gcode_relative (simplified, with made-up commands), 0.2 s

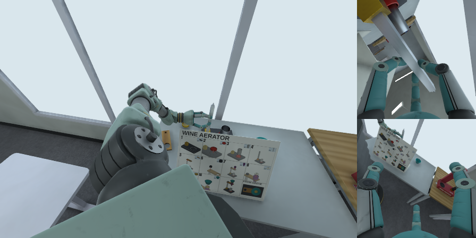R 360 -295 438, 39 82 -42, 89 -46 -5, 142, tips 0 -82 147, 71 41 147, -71 41 147. L 480 513 129, 87 -49 1, 49 87 0, 30, tips 0 11 147, 22 -17 146, -23 -17 146. Base. Head 63 44. Camera 60 73 688, 32 64 -70, 89 -45 0

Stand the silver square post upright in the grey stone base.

T1 G91 G1 X-0.2 Y-0.5 Z0.0
T2 G91 G1 X-0.7 Y-0.3 Z-4.9 A0.0 B0.0 C0.0 S15.1
